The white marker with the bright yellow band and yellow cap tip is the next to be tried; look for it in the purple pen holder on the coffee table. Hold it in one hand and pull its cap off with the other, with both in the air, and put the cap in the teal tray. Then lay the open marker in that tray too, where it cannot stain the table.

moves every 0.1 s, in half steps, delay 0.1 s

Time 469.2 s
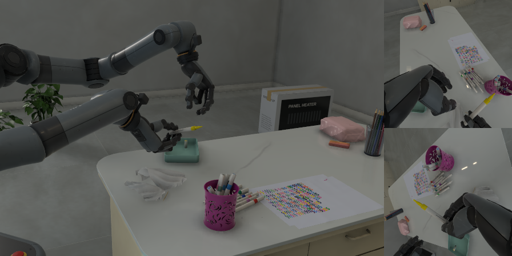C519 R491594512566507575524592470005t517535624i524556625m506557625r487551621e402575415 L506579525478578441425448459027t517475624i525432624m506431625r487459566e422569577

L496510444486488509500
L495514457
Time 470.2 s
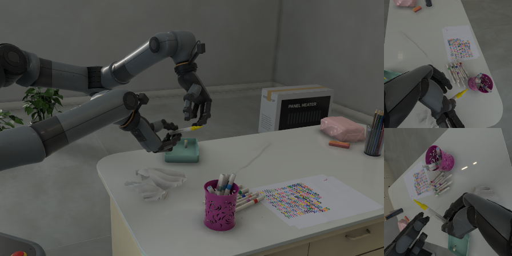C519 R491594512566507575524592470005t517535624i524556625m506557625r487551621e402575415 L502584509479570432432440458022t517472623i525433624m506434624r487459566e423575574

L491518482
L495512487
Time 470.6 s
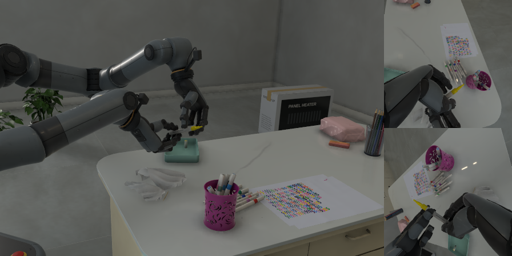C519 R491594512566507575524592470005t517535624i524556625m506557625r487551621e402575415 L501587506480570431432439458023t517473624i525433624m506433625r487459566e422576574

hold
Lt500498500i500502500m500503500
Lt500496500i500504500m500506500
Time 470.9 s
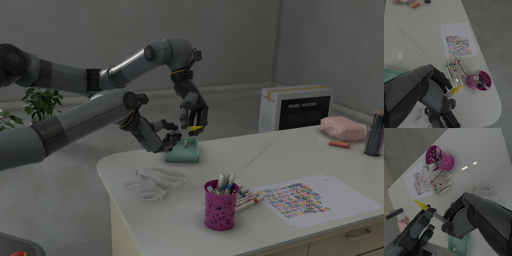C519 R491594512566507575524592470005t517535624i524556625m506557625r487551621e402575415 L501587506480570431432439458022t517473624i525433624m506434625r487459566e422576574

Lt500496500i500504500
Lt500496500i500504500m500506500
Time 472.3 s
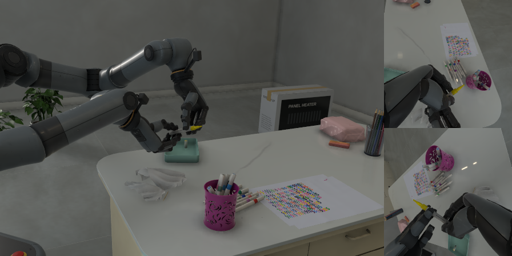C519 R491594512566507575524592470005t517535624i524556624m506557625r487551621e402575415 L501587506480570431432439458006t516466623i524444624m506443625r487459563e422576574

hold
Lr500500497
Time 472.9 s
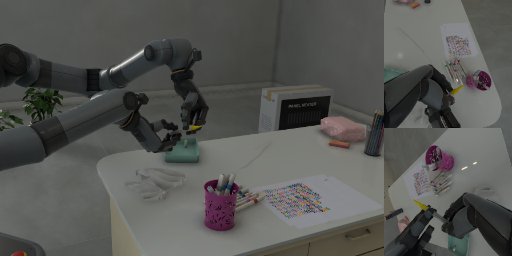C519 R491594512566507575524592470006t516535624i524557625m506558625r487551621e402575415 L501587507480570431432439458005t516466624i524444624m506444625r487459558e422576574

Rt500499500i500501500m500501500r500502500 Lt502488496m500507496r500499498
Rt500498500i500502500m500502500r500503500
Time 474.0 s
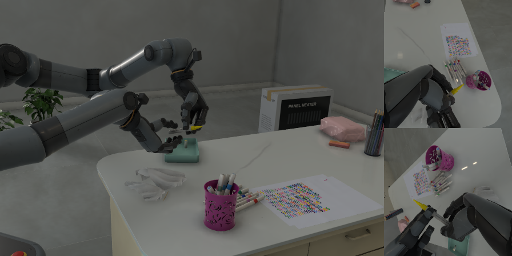C519 R491594512566507575524592470019t516529624i525564625m506565625r486565621e402575415 L501587506480570431432439458005t517466623i524444624m506444624r486457556e422576574

R481498477t501499500i500502500m500502500r500502500
R467494457t501494500i501506500m500506500r499506500
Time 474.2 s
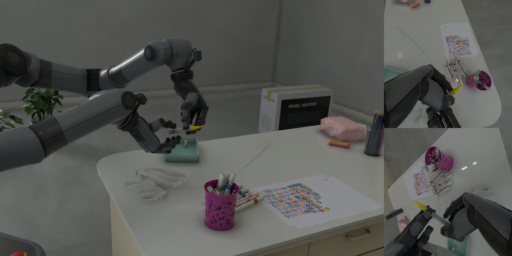C519 R489594510566507575524592470020t516529624i525565625m506565625r486565621e401575412 L501587507480570431432439458005t517466623i524444624m506444624r486457556e422576574

R457490441 L499500503
R453484426 L498498522503502497500
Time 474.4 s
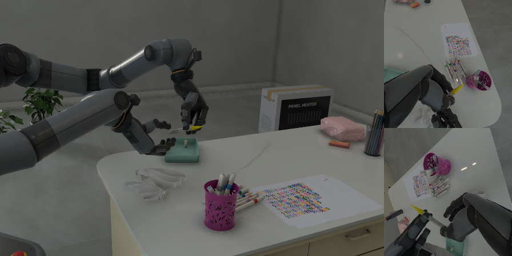C519 R484593503566507575524592470028t517525624i526569625m506569625r485569621e399577404 L501588507480570431432439458005t517466623i524444624m506444624r486457556e422576574

R452478417 L495498551505504496500
R462476427 L492500577509508495500
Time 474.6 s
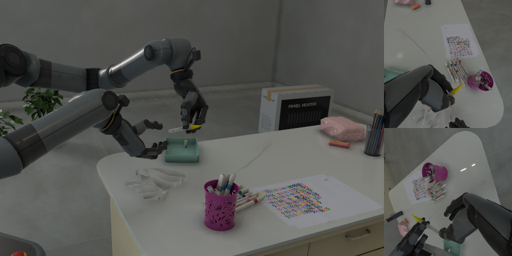C519 R479591494566507575524592470031t517523624i526570625m506570625r485570621e395577395 L501587512480571433431441458005t517466623i524444624m506444624r486457556e420575577

R479482448 L491504595512510491500
R492490473 L489506602514512491500
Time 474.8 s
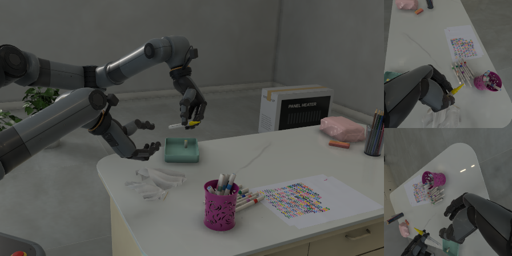C519 R477589488566507575524592470031t517523624i526570625m506571625r485570621e392576389 L500588523480575437427446459005t517466623i524444624m506444624r486457556e415574582

L489508602516512492500
L491514603517512489500
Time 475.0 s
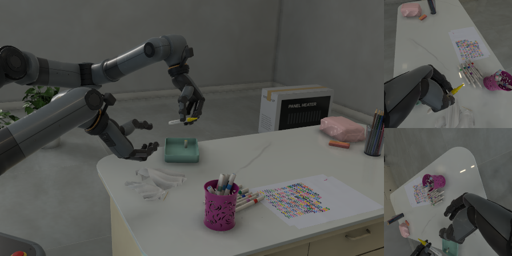C519 R476588487566507575524593470031t517523624i526570625m506571625r485570621e392576388 L498589534480579442423451459005t517466623i524444624m506444624r486457556e410572586

R500500500 L491518602517514489500
L488524600519516489500
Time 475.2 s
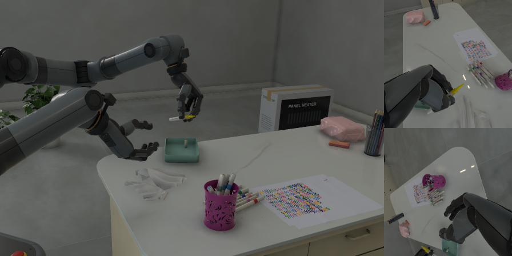C519 R476588487566507575524593470031t517523624i526570625m506571625r485570621e392576388 L498591543481583447420455459005t517466623i524444624m506444624r486457556e407572588

L488530594522518485500t500488496
L490538587524520485500
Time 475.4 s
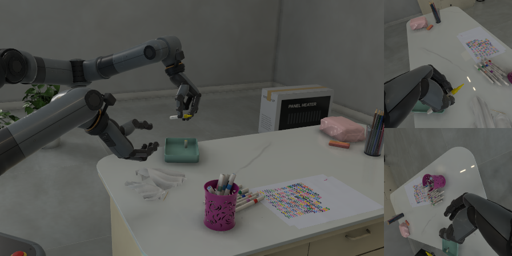C519 R476588487566507575524593470031t517523624i526570625m506571625r485570621e391576388 L496595557482589457414465462005t517466623i524444624m506444624r486457556e399572593

L492546576526522484500
L491550563526522484500
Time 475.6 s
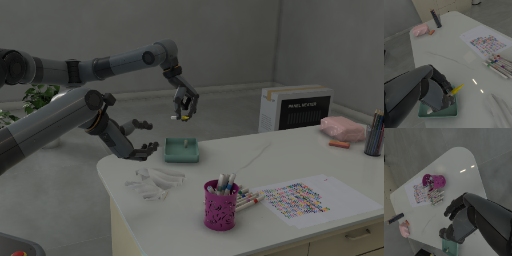C519 R476588487566507575524593470031t517523624i526570625m506571625r485570621e391576388 L495598564484592465411471465005t517466623i524444624m506444624r486457556e397572594

L492552548526520484500
L493554533526520484500
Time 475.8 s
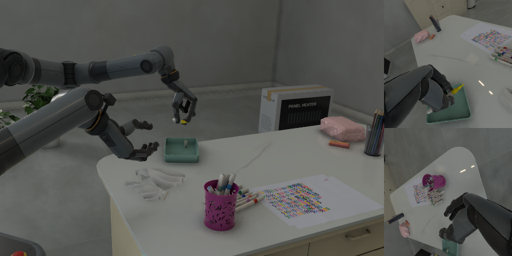C519 R476588487566507575524593470031t517523624i526570625m506571625r485570621e391576388 L495604571487596475407480470005t517466623i524444624m506444624r486457556e392574595

L493556522525520482500
L495558515525520482500
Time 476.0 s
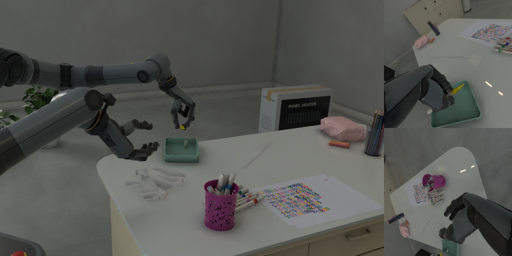C519 R476588487566507575524593470031t517523624i526570625m506571625r485570621e391576388 L494612575494599489403491478005t517466623i524444624m506444624r486457556e386577597

L496558508522518485500
L497554503512512491500
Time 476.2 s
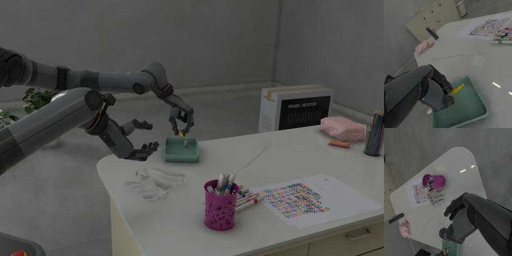C519 R476588487566507575524593470031t517523624i526570625m506571625r485570621e391576388 L494618577499600498401499484005t517466623i524444624m506444624r486457556e383579597

L498548501503504497500
L500528500
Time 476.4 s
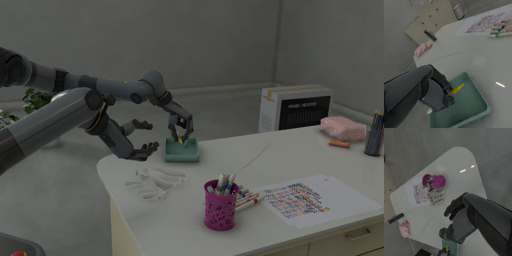C519 R476588487566507575524593470031t517523624i526570625m506571625r485570621e392576388 L494624577500600499401500486005t517466623i524444624m506444624r486457556e382581596

hold
hold
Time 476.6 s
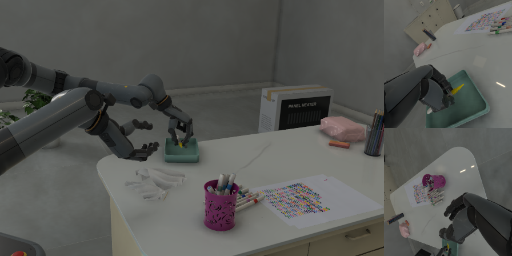C519 R476588487566507575524593470031t517523624i526570625m506571625r485570621e392576388 L494625577500600499401500486005t517466623i524444624m506444624r486457556e381582596

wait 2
L498504501
L498508501
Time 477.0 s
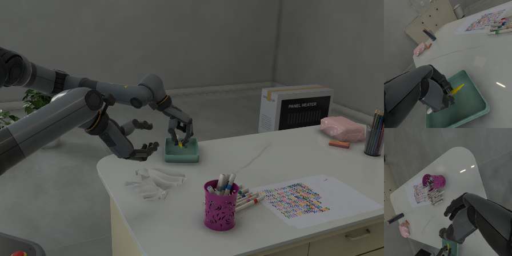C519 R476588487566507575524593470031t517523624i526570625m506571625r485570621e392576388 L494625577500600499401500486005t517466623i524444624m506444624r486457556e381582596

L500512500
L500512500
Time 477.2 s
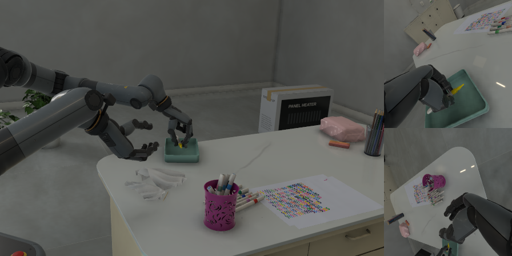C519 R476588487566507575524593470031t517523624i526570625m506571625r485570621e392576388 L494626577500600499401500486005t517466623i524444624m506444624r486457556e381582596

L500510500
L500510500
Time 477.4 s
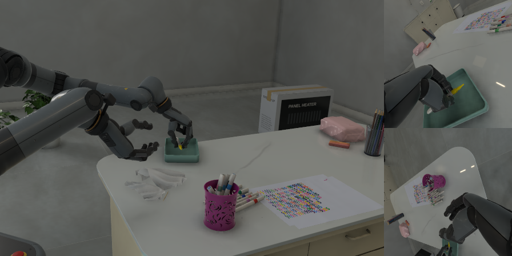C519 R476588487566507575524593470031t517523624i526570625m506571625r485570621e392576388 L494627577500600499401500486005t517466623i524444624m506444624r486457556e381583596

L500510500
L500510500
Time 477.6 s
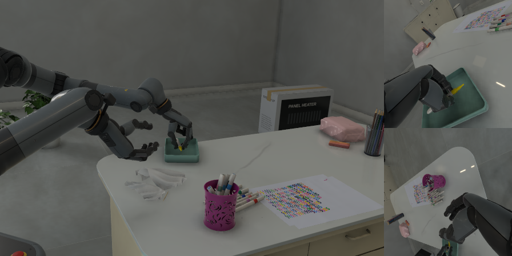C519 R476588487566507575524593470031t517523624i526570625m506571625r485570621e392576388 L494629577500600499401500486005t517466623i524444624m506444624r486457556e381583595

L500510500
L499510498
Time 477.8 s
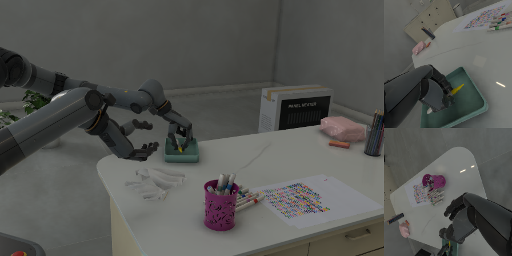C519 R476588487566507575524593470031t517523624i526570625m506571625r485570621e392576388 L494630577500600499401500486005t517466623i524444624m506444624r486457556e381584595

L499512498
L500512500
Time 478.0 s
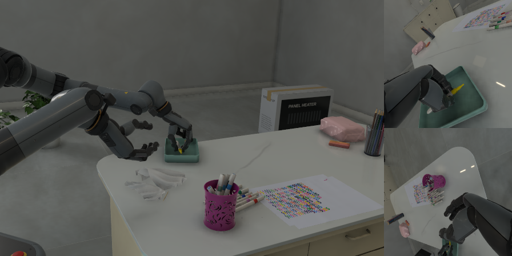C519 R476588487566507575524593470031t517523624i526570625m506571625r485570621e392576388 L494631577500600499401500486005t517466623i524444624m506444624r486457556e381584595

L501510502
L500510500
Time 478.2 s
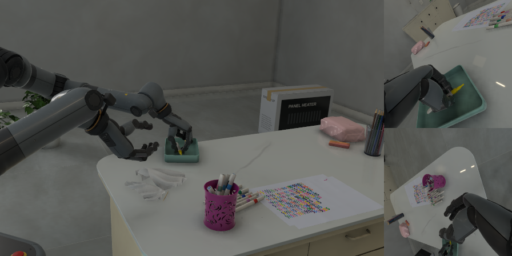C519 R476588487566507575524593470031t517523624i526570625m506571625r485570621e392576388 L494632577500600499401500486005t517466623i524444624m506444624r486457556e381585595

L498510501
L498510501
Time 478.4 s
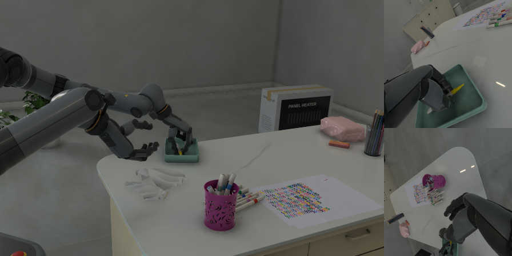C519 R476588487566507575524593470031t517523624i526570625m506571625r485570621e392576388 L494633577500600499401500486005t517466623i524444624m506444624r486457556e381585594

L500500500
hold
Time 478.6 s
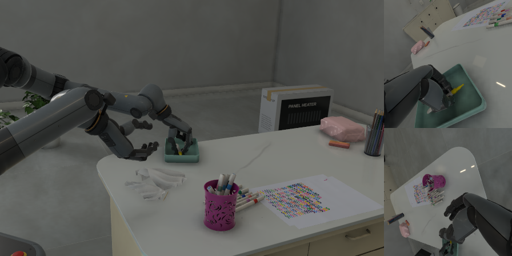C519 R476588487566507575524593470031t517523624i526570625m506571625r485570621e392576388 L494633577501600499401501486005t517466623i524444624m506444624r486457556e381585594

hold
hold
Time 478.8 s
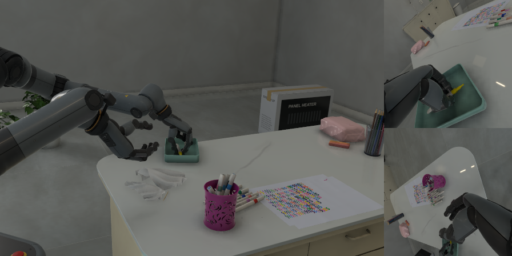C519 R476588487566507575524593470031t517523624i526570625m506571625r485570621e392576388 L494633577500600499401500486005t517466623i524444624m506444624r486457556e381585594

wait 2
Lt500494498i500503499m500504498
Lt500499500i500501500m500501500
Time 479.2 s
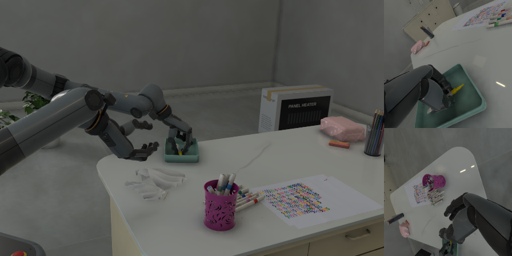C519 R476588487566507575524593470031t517523624i526570625m506571625r485570621e392576388 L494633577500600499401500486005t517466623i524444624m506444624r486457556e381585594

Lt500501500i500499500m500499500
Lt500501500i500498500m500498500
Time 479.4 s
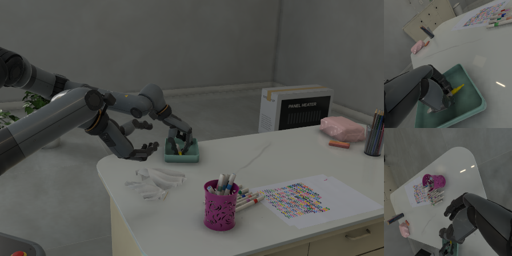C519 R476588487566507575524593470031t517523624i526570625m506571625r485570621e392576388 L494633577500600499401500486007t517467623i524443625m506444625r486457556e381585594

Lt500502500i500497500m500498500
Lt500503500i500497500m500497500
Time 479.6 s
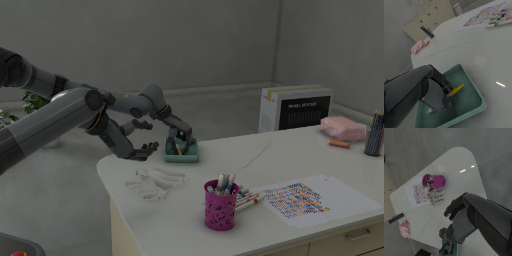C519 R476588487566507575524593470031t517523624i526570625m506571625r485570621e392576388 L494633577500600499401500486009t517468623i525442624m506442625r486457556e381585594

Lt500504500i500497500m500496500
Lt500504500
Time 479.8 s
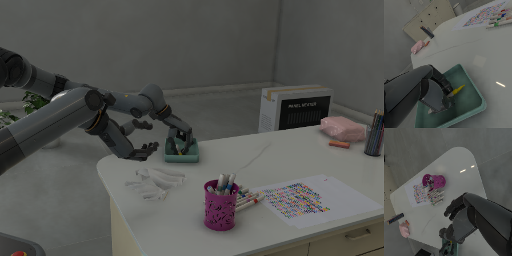C519 R476588487566507575524593470031t517523624i526570625m506571625r485570621e392576388 L494633577500600499401500486013t517470623i525440624m506440625r486457556e381585594

Lt500504500m500498500
Li500499500
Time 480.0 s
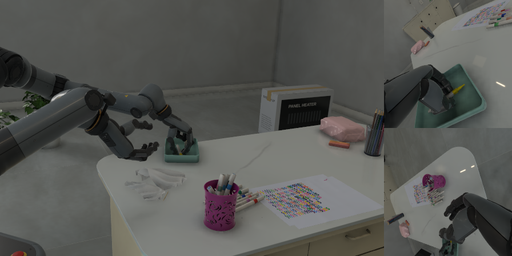C519 R476588487566507575524593470031t517523624i526570625m506571625r485570621e392576388 L494633577500600499401500486016t517471623i525439624m506439625r486457556e381585594

L500494500
L500482500
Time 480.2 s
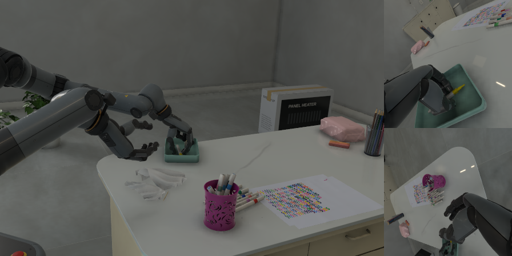C519 R476588487566507575524593470031t517523624i526570625m506571625r485570621e392576388 L494633577500600499401500486018t516473623i525439624m506439625r486457556e381585594

L500462500t500498500i500498500m500498500r500502503
L500440500t500497500r500503506
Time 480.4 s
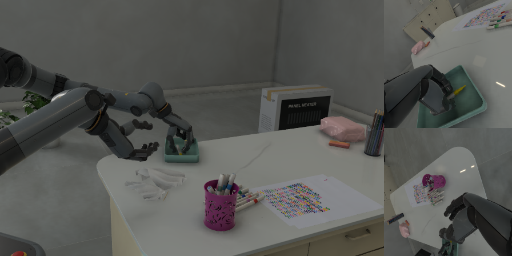C519 R476588487566507575524593470031t517523624i526570625m506571625r485570621e392576388 L494629577500600499401500486018t516473623i525438624m506438625r486457556e381584595

L493422498t500501500i501494500m500494500r500502507
L482408496r500502506
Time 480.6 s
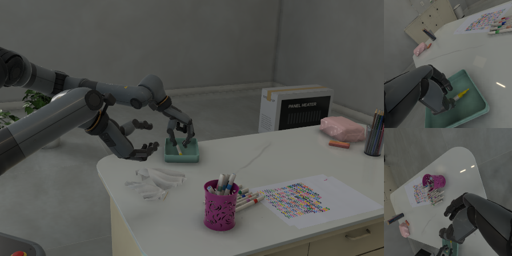C519 R476588487566507575524593470031t517523624i526570625m506571625r485570621e392576388 L493621577501600499401500486019t517472623i525436624m506436625r487459561e381581596

L464408490t500504500i501494500m500494500r500500505
L446416486t500507500i501493500m500493500
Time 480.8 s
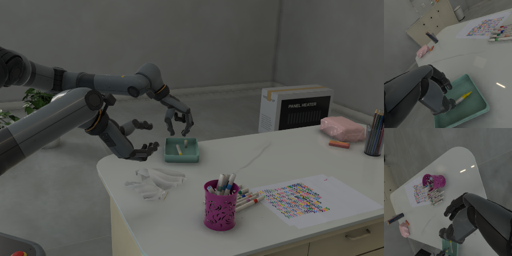C519 R476588487566507575524593470031t517523624i526570625m506571625r485570621e391576388 L489610576501600499401501486025t516474623i525432624m506432625r487460564e379579598

L437434485t500505500i500496500m500496500r500500502
L443454485t500507500i501494500m500494500r500500501
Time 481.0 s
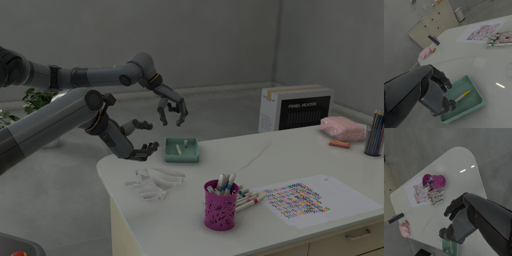C519 R476588487566507575524593470031t517523624i526570625m506571625r485570621e391576388 L484604575501600500401501486031t516477623i526429624m506429625r487460566e377578598

L460474489
L482490496
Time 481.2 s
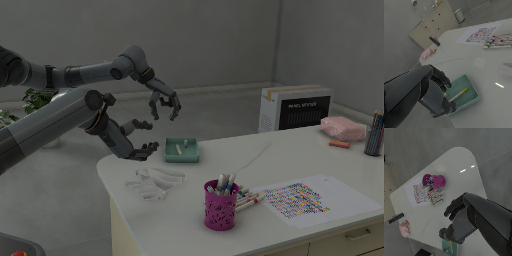C519 R476588487566507575524593470031t517523624i526570625m506571625r485570621e391576388 L478600573501600500401501486037t516480623i526427624m506426625r487460566e372579599

L496498500
hold
